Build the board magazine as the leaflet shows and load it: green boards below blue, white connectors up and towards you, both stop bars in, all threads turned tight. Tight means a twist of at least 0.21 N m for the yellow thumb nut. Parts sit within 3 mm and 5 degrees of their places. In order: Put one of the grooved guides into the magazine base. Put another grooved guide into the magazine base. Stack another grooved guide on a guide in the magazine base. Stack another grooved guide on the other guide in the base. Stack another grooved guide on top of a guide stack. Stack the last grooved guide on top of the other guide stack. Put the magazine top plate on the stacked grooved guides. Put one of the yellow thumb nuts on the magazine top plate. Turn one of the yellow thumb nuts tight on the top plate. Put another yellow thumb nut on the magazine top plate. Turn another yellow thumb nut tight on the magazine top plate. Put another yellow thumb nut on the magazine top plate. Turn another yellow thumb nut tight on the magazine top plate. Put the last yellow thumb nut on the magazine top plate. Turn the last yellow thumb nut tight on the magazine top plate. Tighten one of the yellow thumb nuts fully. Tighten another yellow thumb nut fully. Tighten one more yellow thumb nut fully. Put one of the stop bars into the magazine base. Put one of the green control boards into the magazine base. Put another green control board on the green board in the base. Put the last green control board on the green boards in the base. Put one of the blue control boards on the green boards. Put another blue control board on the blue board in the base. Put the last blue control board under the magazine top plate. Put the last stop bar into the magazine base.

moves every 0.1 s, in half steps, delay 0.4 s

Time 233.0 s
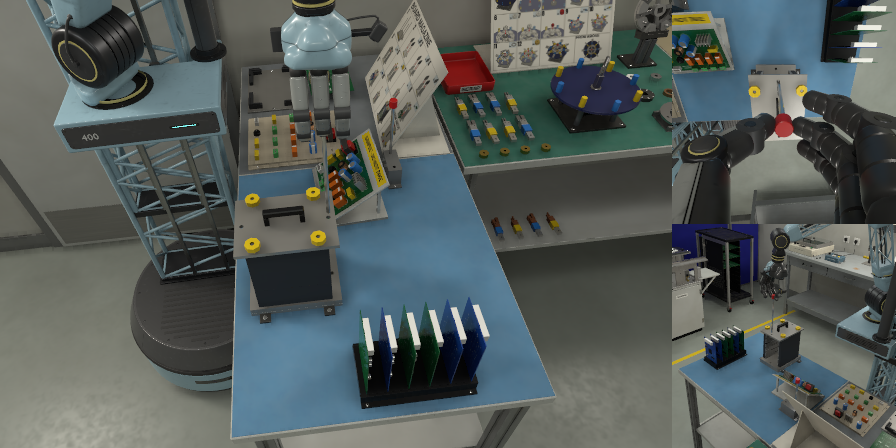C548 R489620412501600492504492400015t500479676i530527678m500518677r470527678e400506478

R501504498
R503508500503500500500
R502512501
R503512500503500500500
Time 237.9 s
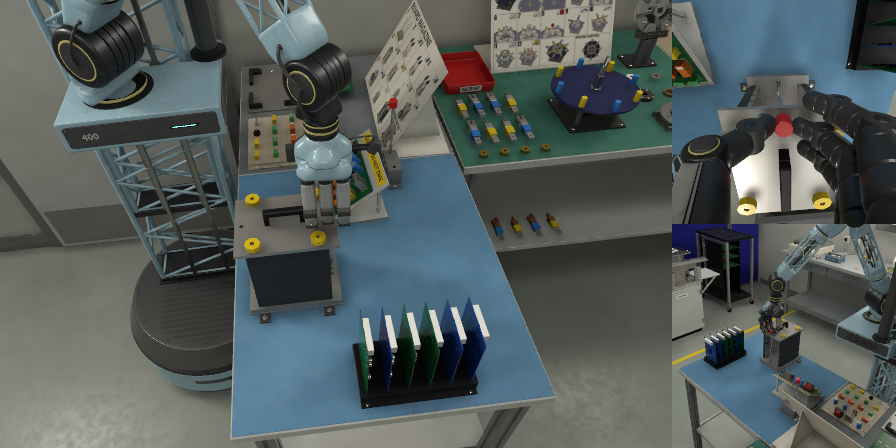C548 R489672412501600493504493400015t500479676i530527678m500518677r470527678e426518466

Rt500503500m500504501
Rt500506500m500502502
hold
Rt500504500m500499501
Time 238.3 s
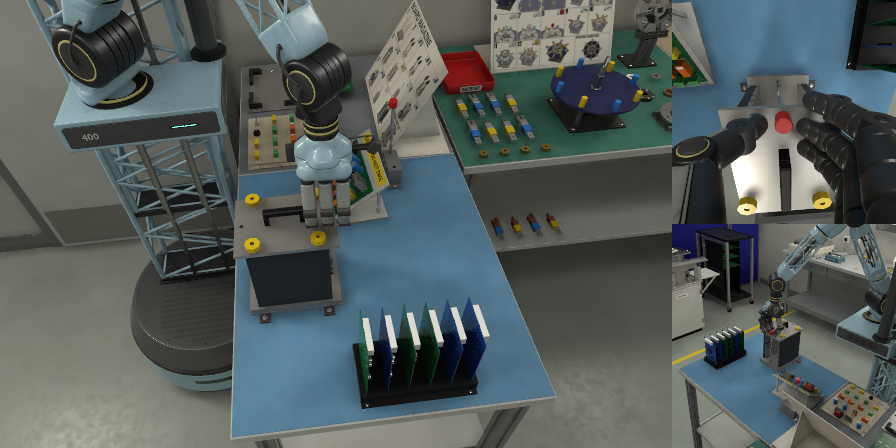C548 R489671412501600493504493400032t500469676i530527678m500524676r470527678e426518466

hold
hold
hold
R500472500i500499500m500499500r500499500
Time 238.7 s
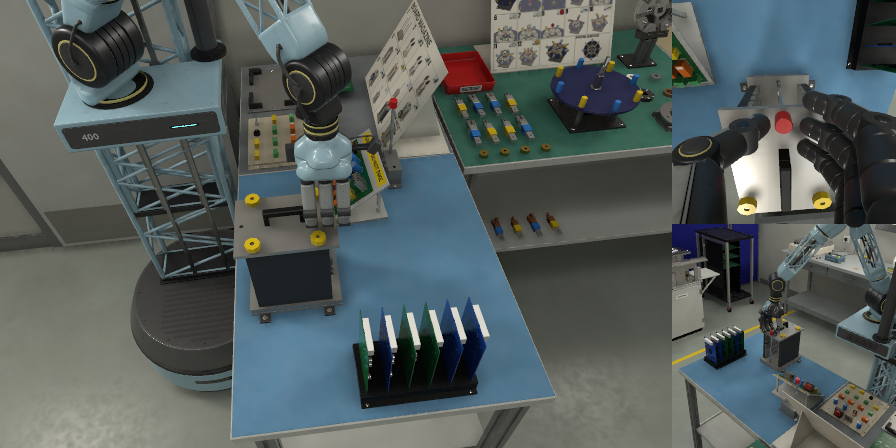C548 R489671412501600493504493400031t500473675i530527678m500527678r470527678e426518466

R501442496500504500500t500504500i500496500m500495500r500496500
R510420475500522500500
R520422448502544501500i500496500m500495500r500496500
R532448413503566500500i500496500m500495500r500496500
R536480391503578500500i500496500r500496500
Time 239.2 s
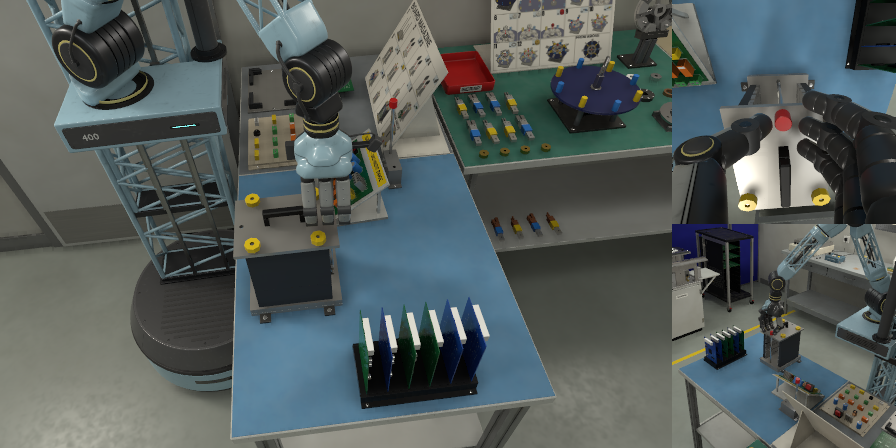C548 R489668412501600493504493400028t500475675i530527678m500526678r470527678e425518466

R535506378502582501500i500501500m500500499r500501500
R535520378502582501500t500505499i500499500m500499500r500499500
R533532381500584500500t500500501
R530540384498584499500t500501500i500499500m500500501r500499500e579578448
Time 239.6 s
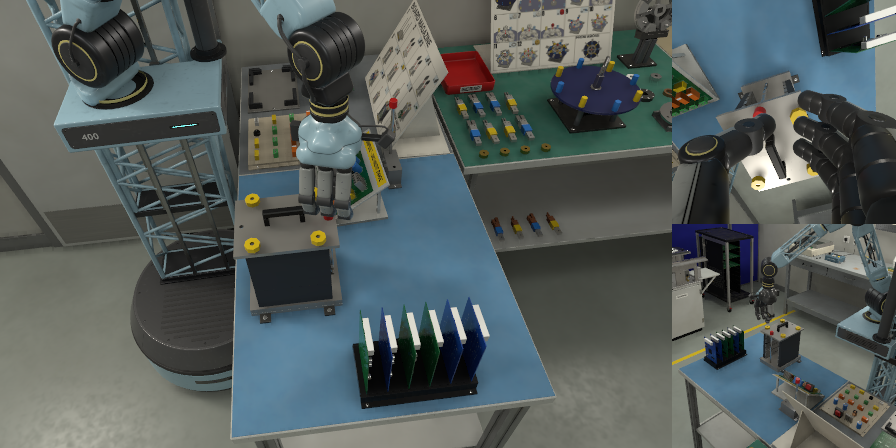C548 R494655399499600495469495405018t500479675i530522678m500520678r470522678e423517467

R527548389498582499500t500506498i500496499m500497499r500496499e575584445
R525552395500576497500t500499500i500498500m500499500r500498500e565586443
R517546417500562497500
R512534442498544499500
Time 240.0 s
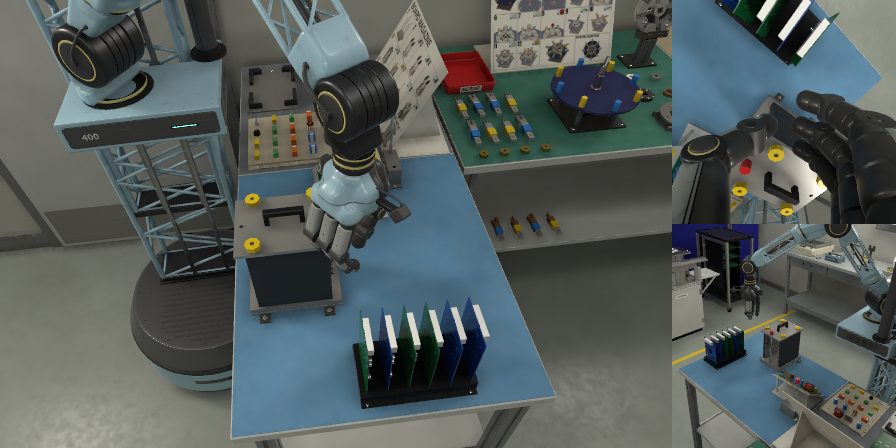C548 R500659375496600498422495438015t500480675i530521678m500519678r470521678e439529456

R506518470497524498500m500501500
hold
hold
hold
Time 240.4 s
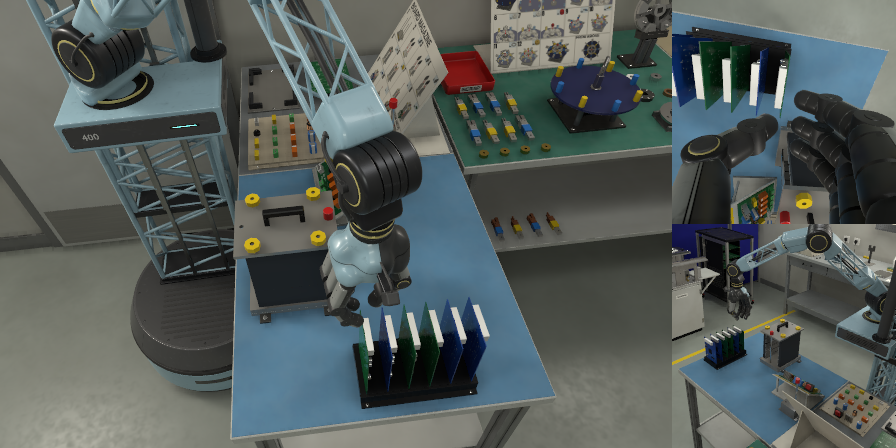C548 R505669356495600501402496483014t500481675i530519678m500518678r470519678e452547445

hold
hold
R502528501
R503556500
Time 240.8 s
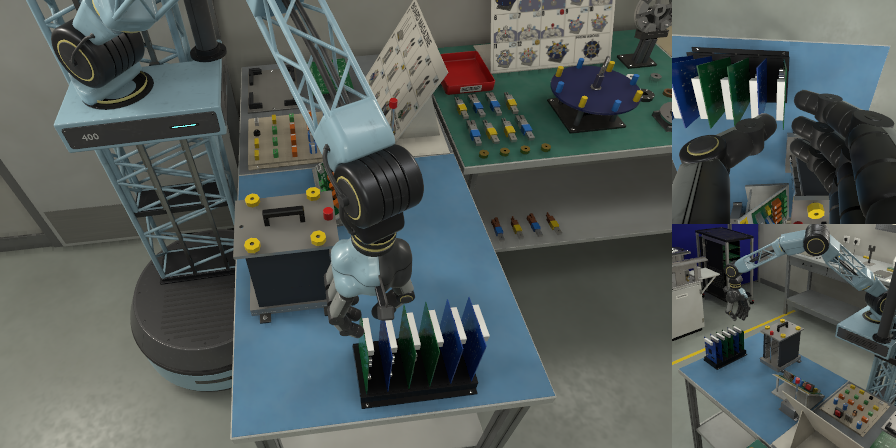C548 R506670353496600500401496490016t500480675i530519678m500519678r470519678e454550443

R503574500
R501564498
R497548500
R496532499
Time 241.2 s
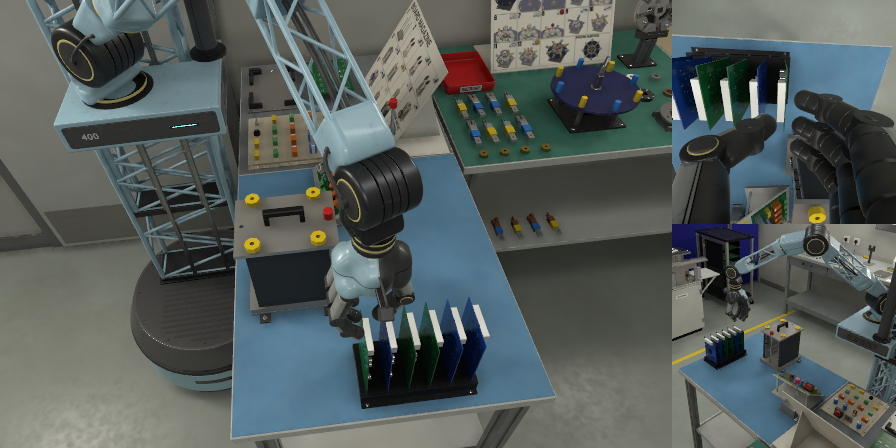C548 R506674354496600499401496490016t500480675i530519678m500519678r470519678e455550442

R496524499
R496516499
R496510499499500502500
hold
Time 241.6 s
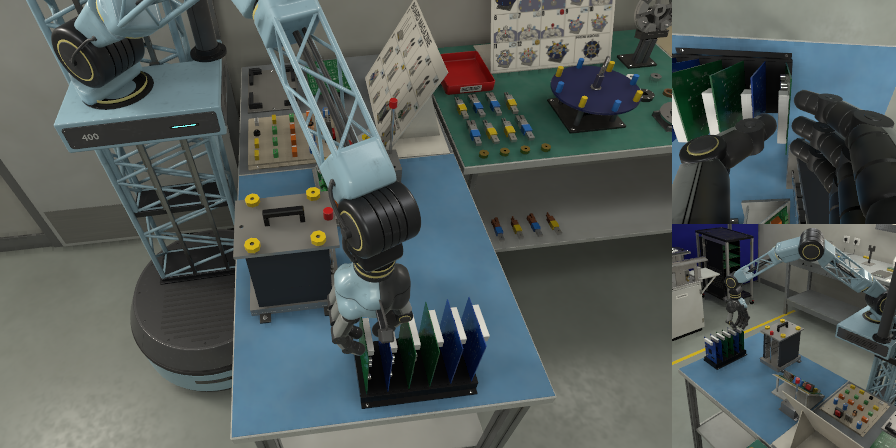C548 R506686353496600500401496489016t500480675i530519678m500519678r470519678e458557439

hold
Rt500499501
Rt500500501i500499500m500499500r500499500
Rt500504500i500496500m500495500r500496500
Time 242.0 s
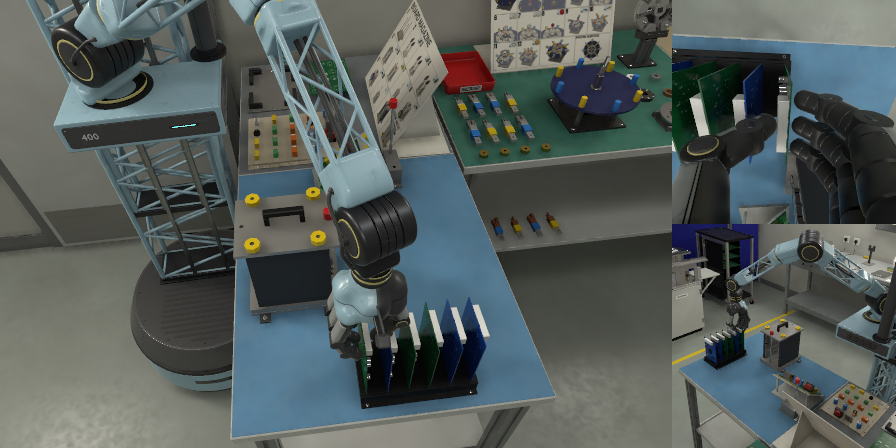C548 R505689353496600499401496489015t500480675i530519678m500519678r470519678e459558439

Rt500505500
Rt500505500i500496500m500495500r500496500
Rt500499500i500495500m500501500r500501500
Rt500505498i500498499m500497499r500498499
R500500500t500514493i500494497m500492496r500493497
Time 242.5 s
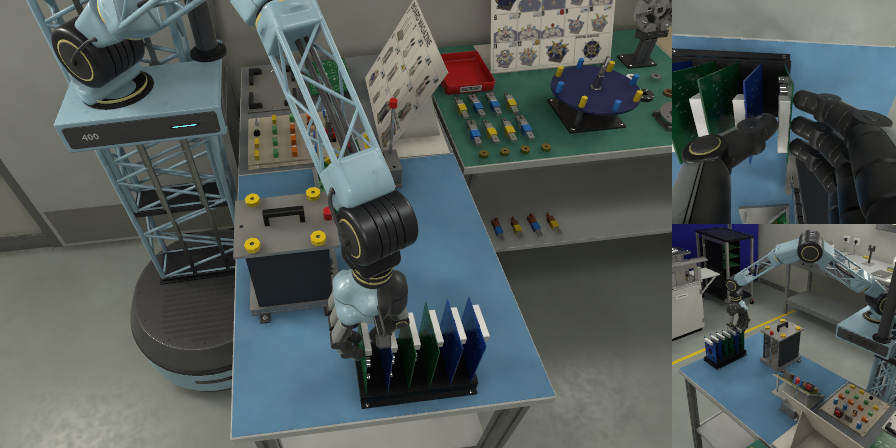C548 R505689353496600499401496489011t500482676i530517678m500517678r470517678e459558439

Rt500523489i500490496m500488496r500488496
R500496500t500524488i500489495m500487495r500488495
R500478500
R500456500i500489495
R500438500
R498428499i500489496r500489496
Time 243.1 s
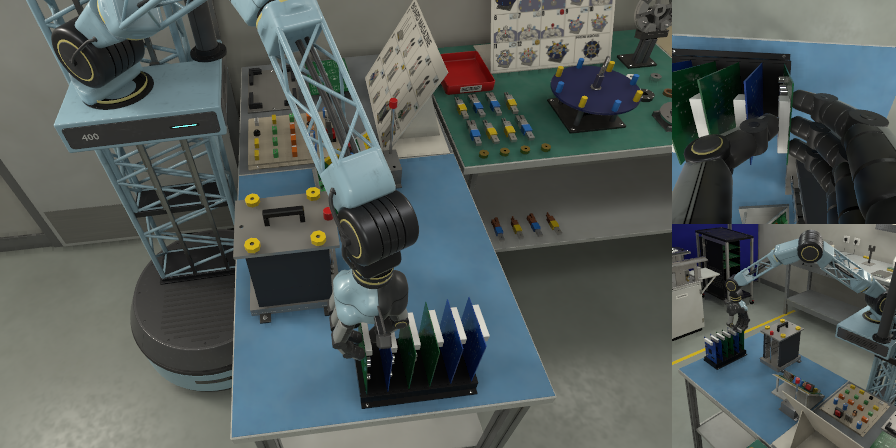C548 R505689353495600499401495489007t500484675i530515678m500515678r470515677e459559439

R500410500
R496392499500500497500
R479386502502500487500e453434525
R454394502505500476500
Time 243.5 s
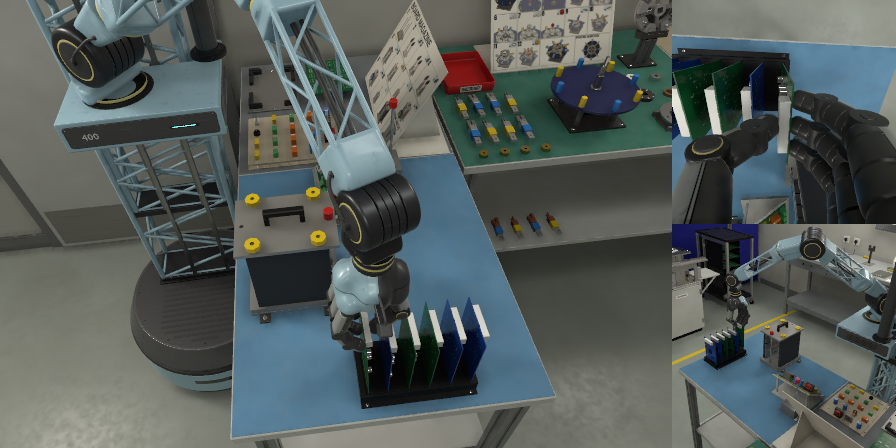C548 R505680353496600499401496490007t500484675i530515677m500515678r470515677e457555440

R430418502504500466500
R413442505505500462500
R405458506505500462500
R404466508506500460500
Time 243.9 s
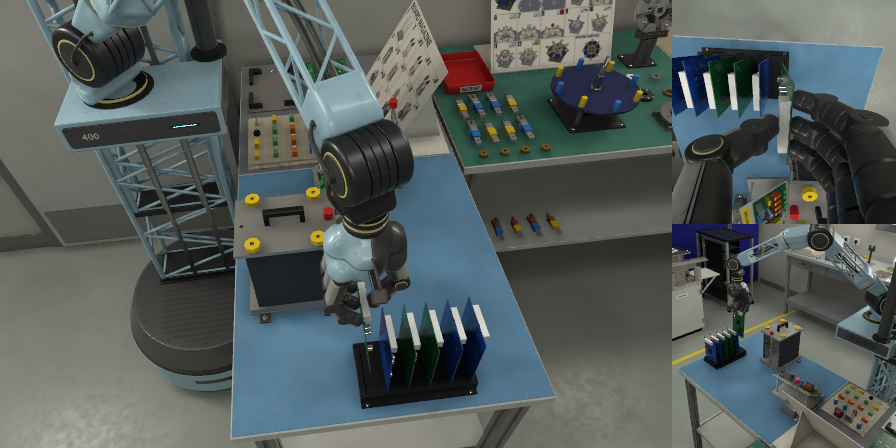C548 R503659353502600499401501489007t500484675i530515677m500515678r470515677e450544445

R404474508506500460500
R403480510505500462500
R404484511505500462500
R405488514507498463500e422480486
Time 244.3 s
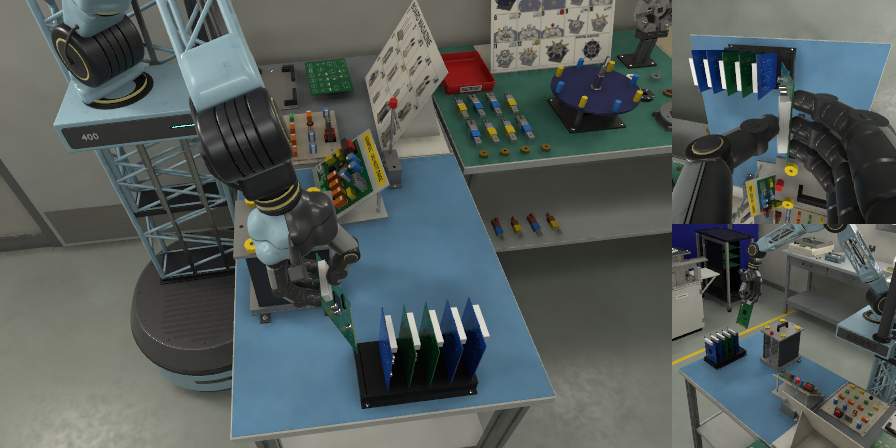C548 R487647354527596502404527490007t500484675i530515677m500515678r470515677e428527446

R403494512508498461500e432488482
R402500514506500460500
R401504516504500459500
R396510519506500457500
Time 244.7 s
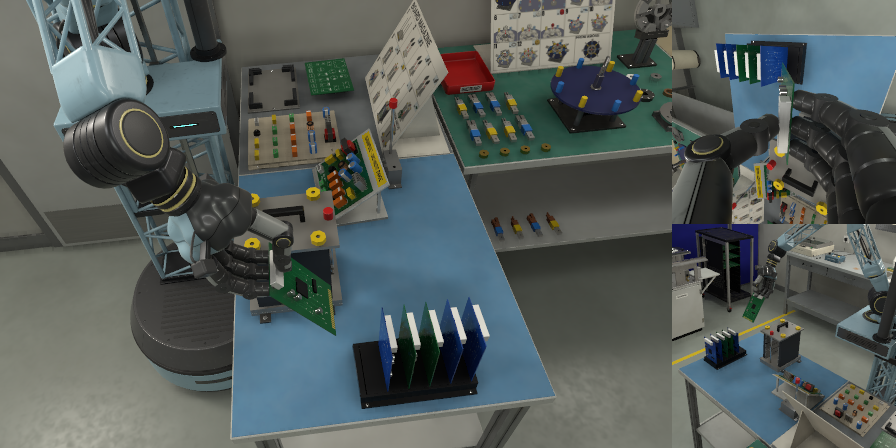C548 R468643357552585504415552491007t500484675i530515677m500515678r470515677e406517444

R393520523507498456500
R392528524508498454500
R392536529507498451500
R395542534507500451500e444568389
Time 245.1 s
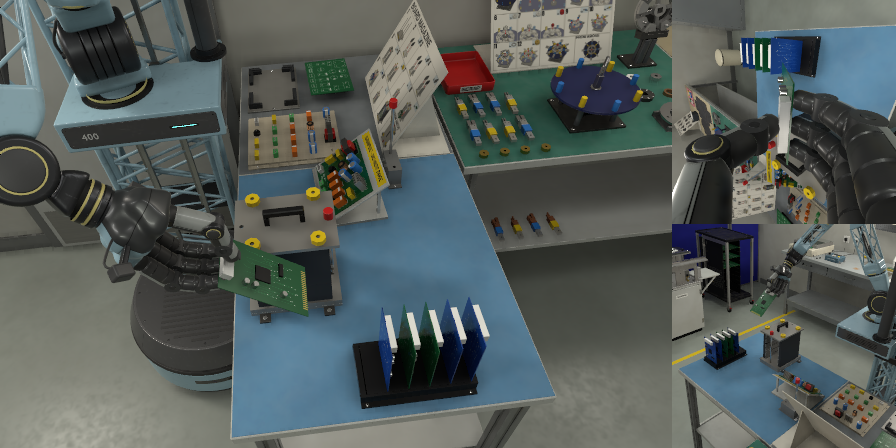C548 R448642360573568506433573492007t500484675i530515677m500515678r470515677e393515440

R408550533508500454500
R421554532507498459500
R425564537505498465500
R423578543504498473500
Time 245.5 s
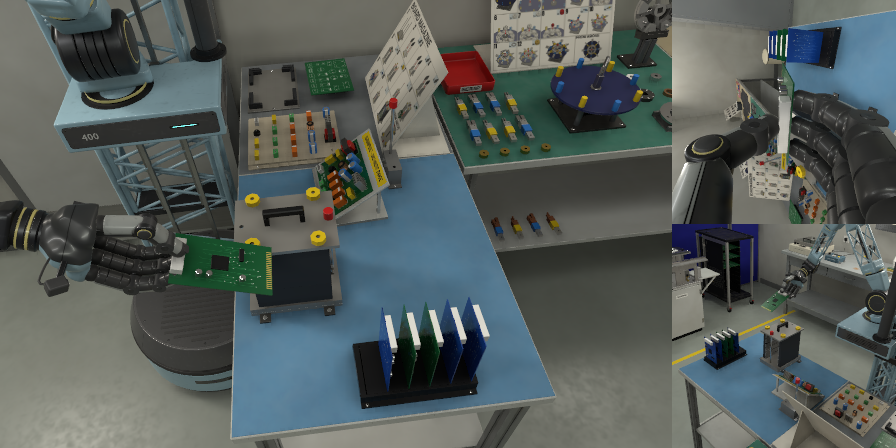C548 R427647366591541509459591495007t500484675i530515677m500515678r470515677e381521426

R427592551503498482500
R439602555e451598427
R452610557t500522489i500488495r500488495e461598433
R467614557e468600438
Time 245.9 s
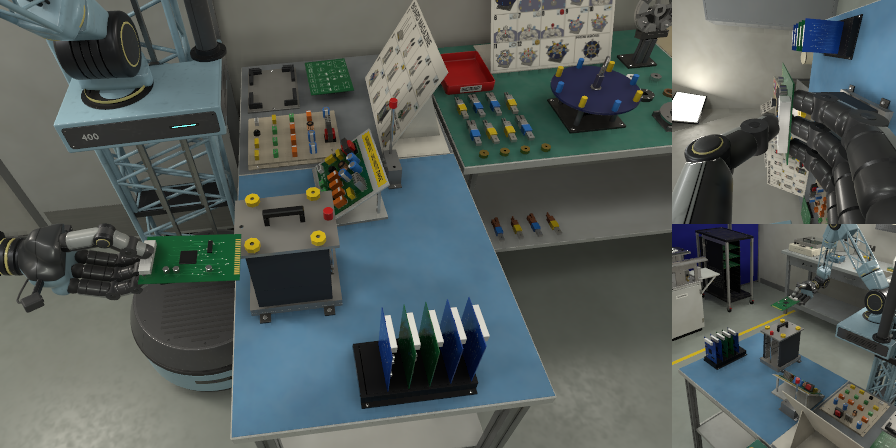C548 R410659373598516509484599498007t500484675i530515677m500515678r470515677e368538404

R480616557e470606442
R489618554e474610447
R499618553e480616452
R507618552e487618456
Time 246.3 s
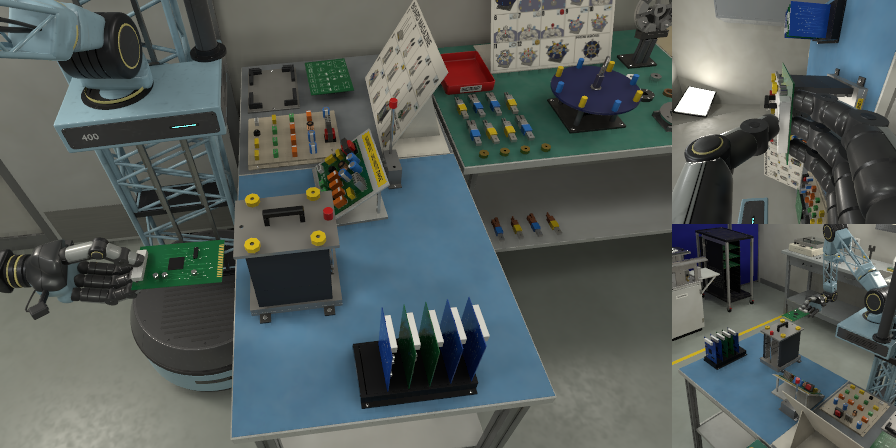C548 R399680384599510510490600499007t500484675i530515677m500515678r470515677e357558389

R511606547e490610466
R512584538e495586477
R509556526e498556486
R505526513
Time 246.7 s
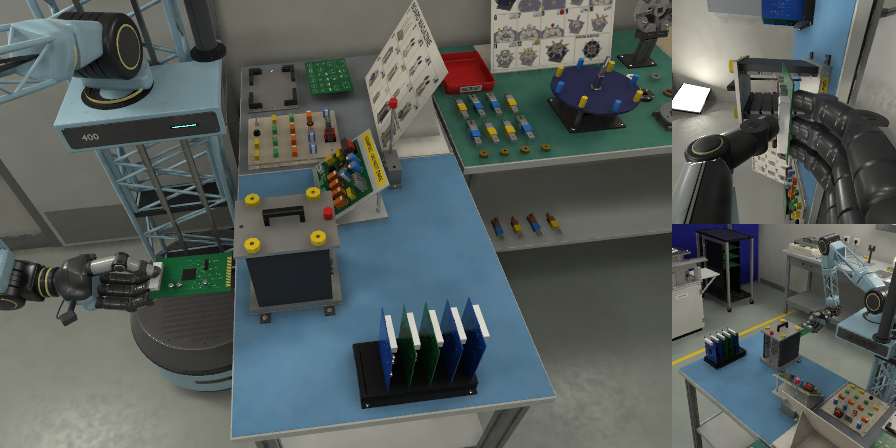C548 R397704395599510511491600499007t500484675i530515677m500515678r470515677e351581377

R502508504
hold
hold
R513500499501500498500
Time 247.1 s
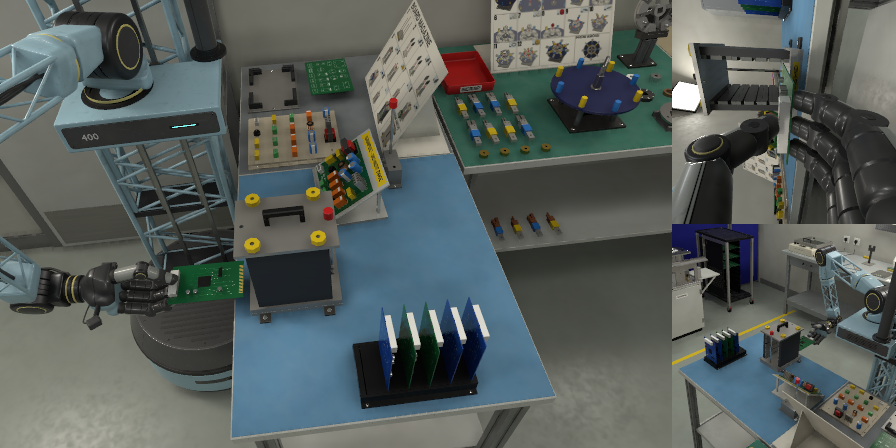C548 R399720402599510511490600499007t500484675i530515677m500515678r470515677e349600372

R526502498501500496500
R531502498499500494500
R528500498501500496500
R523500502
